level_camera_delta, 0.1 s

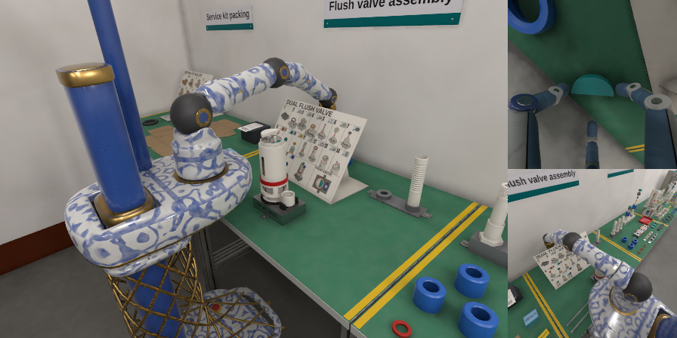R 283 567 1273, 5 98 19, -89 -4 46, 78, tips 0 -47 147, 41 24 147, -41 23 147. Base. Camera 593, -4 45 89, 100 8 0

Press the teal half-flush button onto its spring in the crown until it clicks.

R500502500500500500499t500501500i499500500m500500500 B500500500
